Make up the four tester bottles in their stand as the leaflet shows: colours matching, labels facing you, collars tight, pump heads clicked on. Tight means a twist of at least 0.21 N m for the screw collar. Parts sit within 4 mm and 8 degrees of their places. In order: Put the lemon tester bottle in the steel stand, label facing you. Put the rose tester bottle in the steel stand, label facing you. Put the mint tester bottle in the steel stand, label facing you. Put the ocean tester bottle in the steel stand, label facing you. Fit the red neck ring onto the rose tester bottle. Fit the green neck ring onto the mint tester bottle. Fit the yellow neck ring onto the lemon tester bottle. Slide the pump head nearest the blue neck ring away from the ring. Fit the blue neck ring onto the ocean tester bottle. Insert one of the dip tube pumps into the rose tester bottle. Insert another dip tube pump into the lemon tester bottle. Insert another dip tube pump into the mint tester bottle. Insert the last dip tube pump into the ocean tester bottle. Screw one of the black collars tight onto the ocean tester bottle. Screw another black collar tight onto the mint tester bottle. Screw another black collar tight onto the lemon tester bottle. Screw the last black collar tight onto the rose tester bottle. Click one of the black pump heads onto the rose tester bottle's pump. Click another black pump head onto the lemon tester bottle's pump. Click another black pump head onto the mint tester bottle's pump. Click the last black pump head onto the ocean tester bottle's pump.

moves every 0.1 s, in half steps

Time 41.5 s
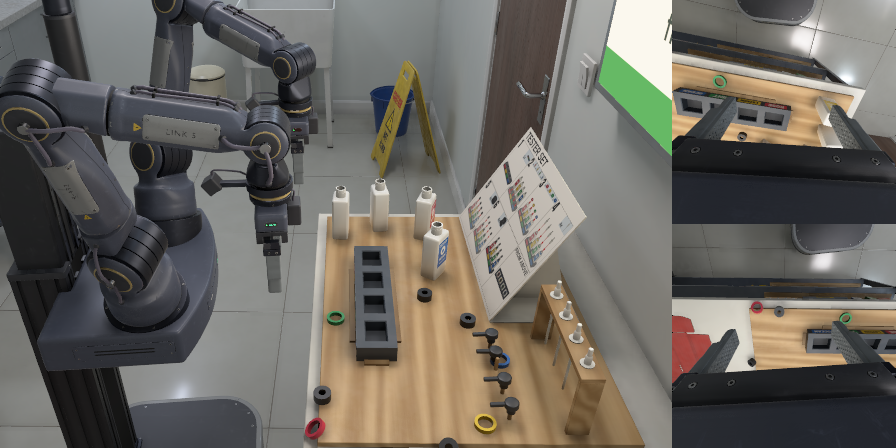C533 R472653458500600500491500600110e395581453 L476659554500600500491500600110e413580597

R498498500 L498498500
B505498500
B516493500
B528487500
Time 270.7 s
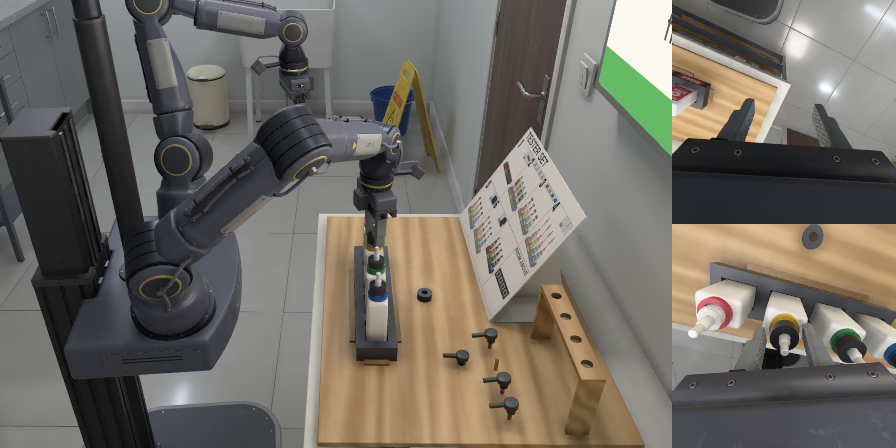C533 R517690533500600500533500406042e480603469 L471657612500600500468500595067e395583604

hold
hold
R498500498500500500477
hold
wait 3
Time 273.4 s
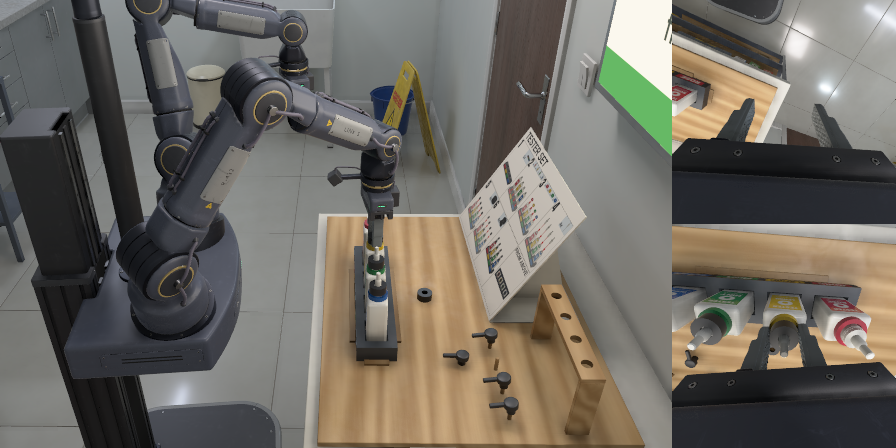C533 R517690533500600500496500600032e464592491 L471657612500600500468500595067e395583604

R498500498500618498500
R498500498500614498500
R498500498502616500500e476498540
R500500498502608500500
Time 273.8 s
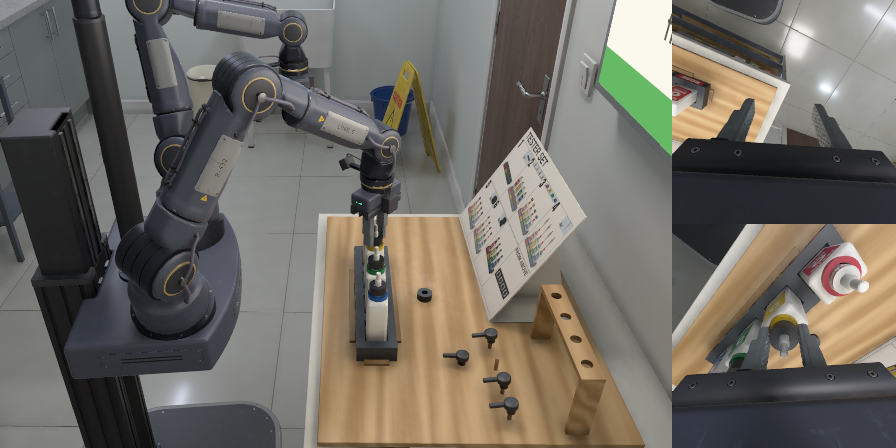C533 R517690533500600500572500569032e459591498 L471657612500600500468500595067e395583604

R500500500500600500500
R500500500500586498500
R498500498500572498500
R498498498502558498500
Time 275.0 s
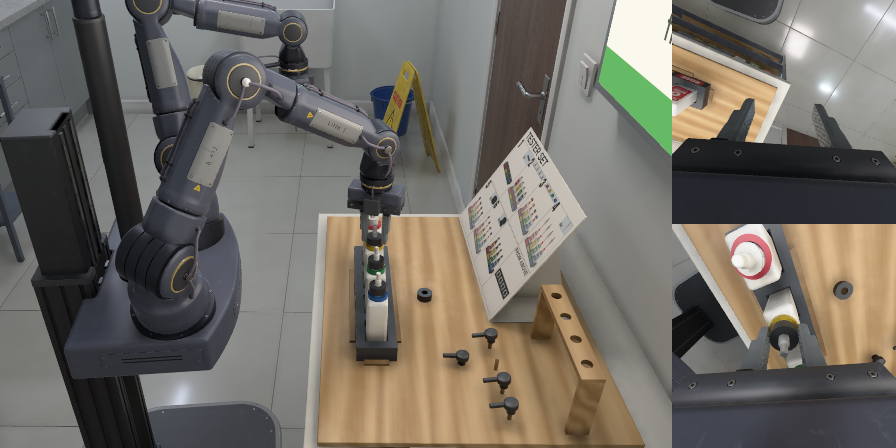C533 R517690533500600500596500471032e454592509 L471657612500600500468500595067e395583604

hold
hold
R498498498500502500512
hold
hold
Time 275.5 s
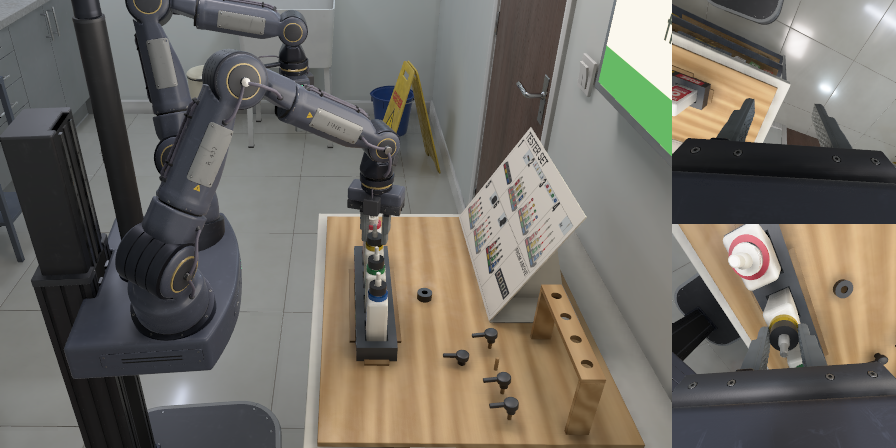C533 R517690533500600500595500469032e453592509 L471657612500600500468500595067e395583604

hold
hold
hold
R500500498
hold
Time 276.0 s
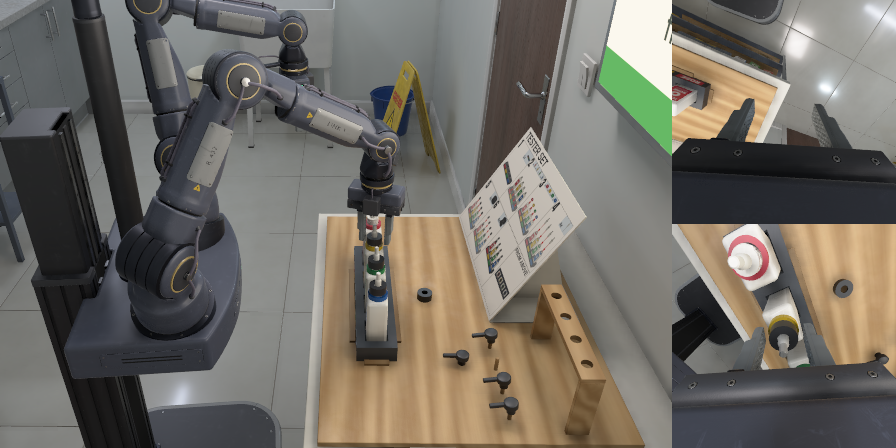C533 R517690533500600500595500468044e453592509 L471657612500600500468500595067e395583604

hold
hold
R498478498500492500500
R498458498500482500500
R502448498500456500500
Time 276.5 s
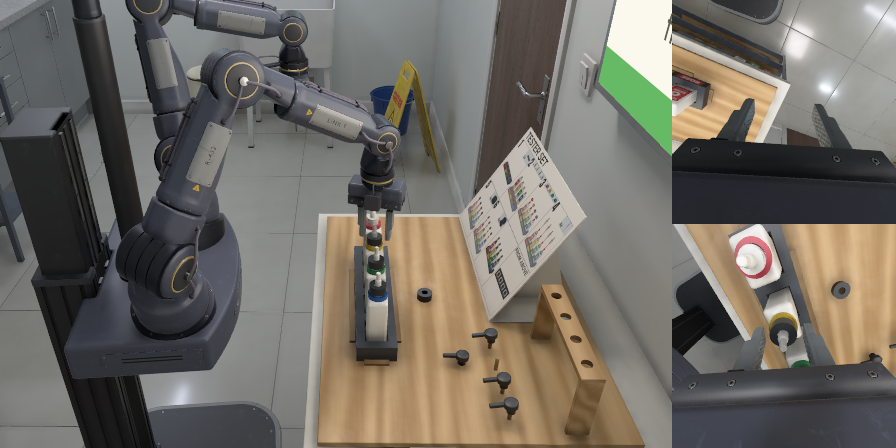C533 R517686533500600500597500474044e453591507 L471657612500600500468500595067e395583604

R505452495500434500500
R515454493500422500500
R521460493500420500503
R533476491500418500500
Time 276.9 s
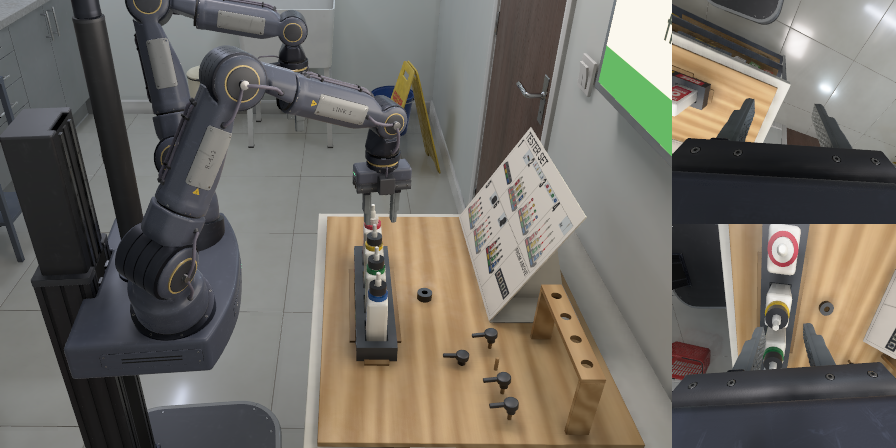C533 R520677532500600500596500526044e455589500 L471657612500600500468500595067e395583604

R541496489500420500500
R543512489500422500500
R541520491500422500500
R537526492500420500500
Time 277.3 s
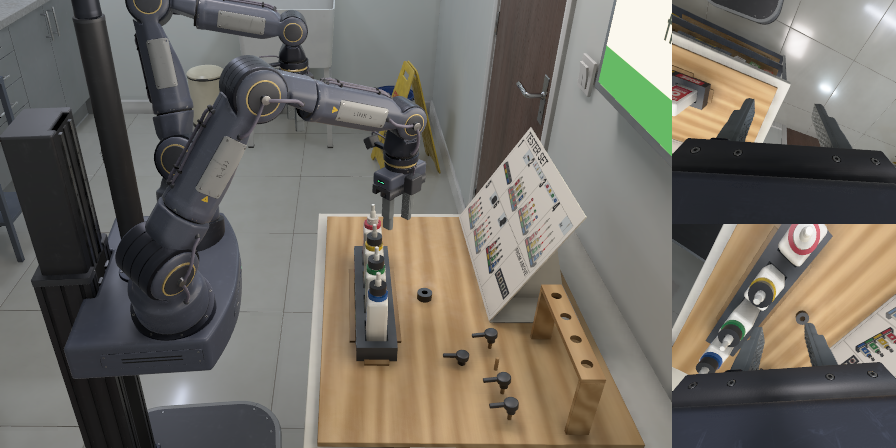C533 R529678531500600500566500575047e464593497 L471657612500600500468500595067e395583604

R535528490502422500500
R533532491502422500500
R531534491500420498500
R527538494500418498500
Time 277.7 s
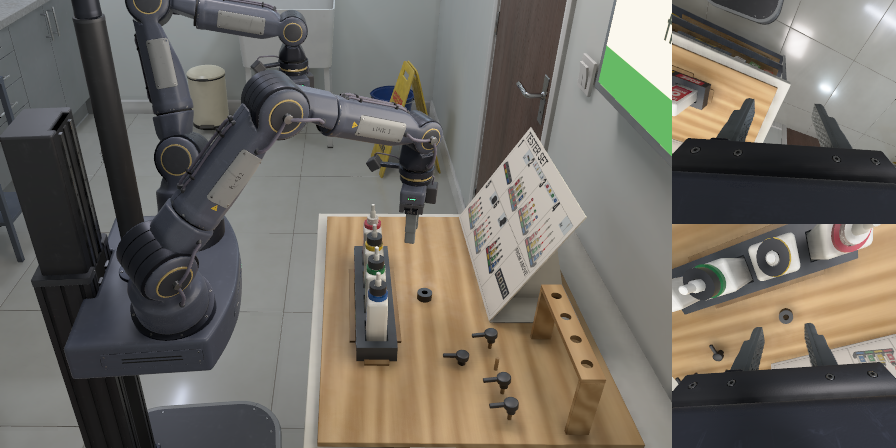C533 R537685529500600500514500599047e472599494 L471657612500600500468500595067e395583604

R523540495500418500500
R521542493500422500500
R517544494502422500500
R515546495502420500500
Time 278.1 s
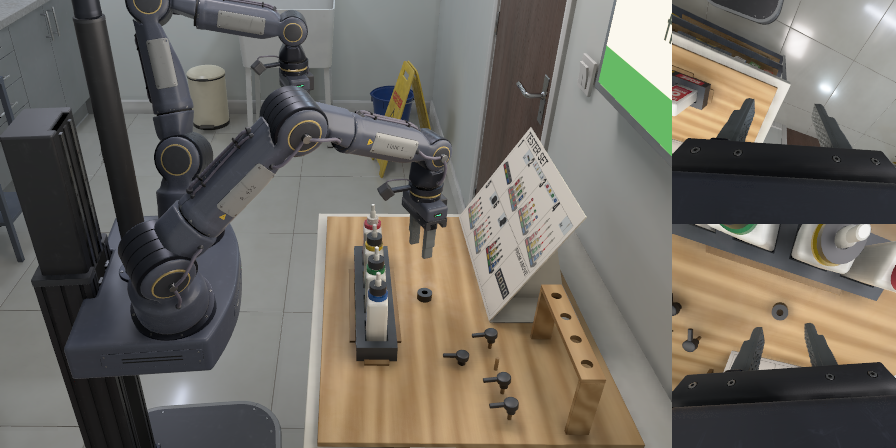C533 R542694528500600500457500590047e480605492 L471657612500600500468500595067e395583604

R513546495500418498500
R509544496500420498500
R508546498500420500500
R505548497500420500500
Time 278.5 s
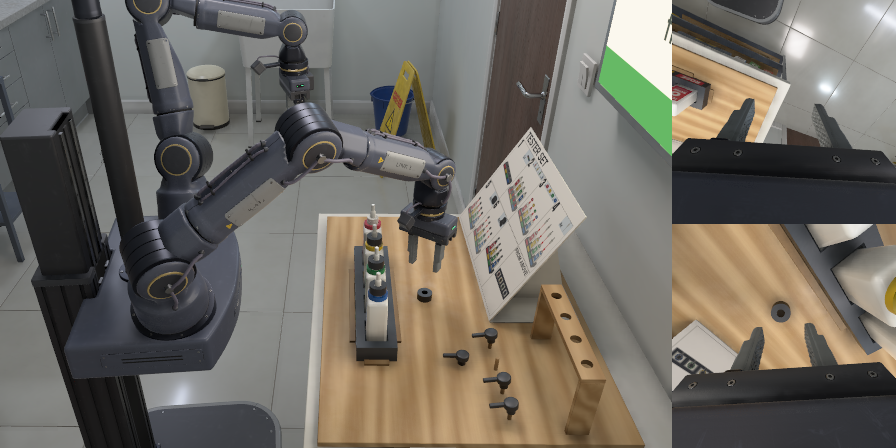C533 R544705528500600500413500550047e486611489 L471657612500600500468500595067e395583604

R503546497500422500500
R502548498502420500500
R502546498502424500500
R500534498500442500500
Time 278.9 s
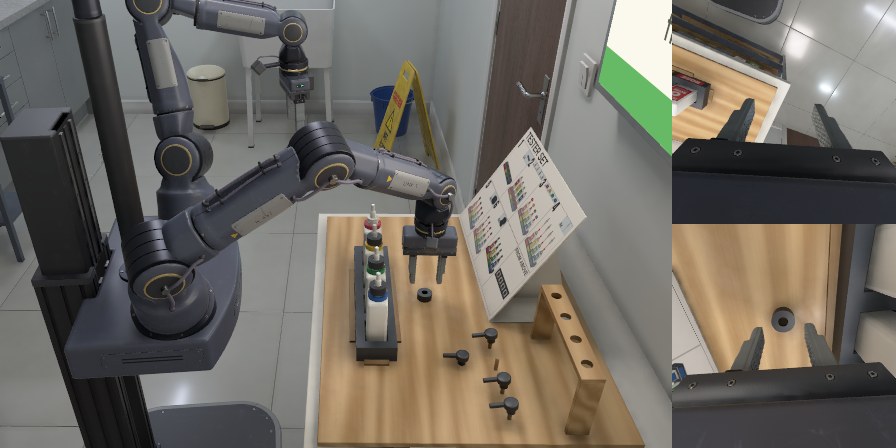C533 R545715528500600500400500496047e491618486 L471657612500600500468500595067e395583604

R498520498500462500500
R498508498500482498500
hold
hold
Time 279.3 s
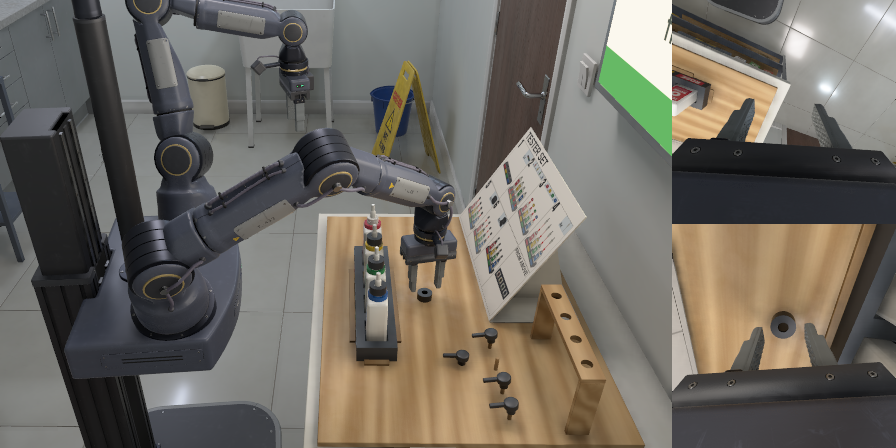C533 R545718528500600500403500477047e492620486 L471657612500600500468500595067e395583604

R500498500
hold
hold
R500506498
